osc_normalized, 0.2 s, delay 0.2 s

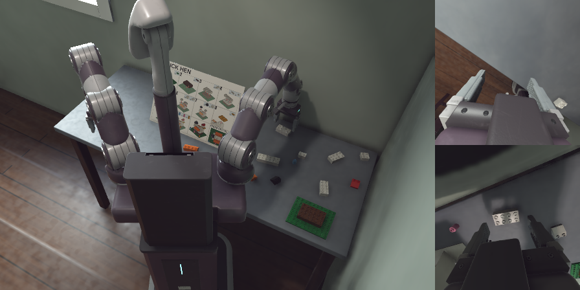R 462 -438 58, 0 0 -100, -61 -79 0, 85. L 393 359 100, 0 0 -100, 0 -100 0, 94. Base. Camera -713 -119 1252, 66 -1 -75, -1 -100 0

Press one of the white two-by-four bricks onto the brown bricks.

[0.015, 0.012, -0.079, 0.000, 0.000, 0.000, -0.81, 0.000, 0.000, 0.000, 0.000, 0.000, 0.000, -1.00, 0.000, 0.000, 0.000]
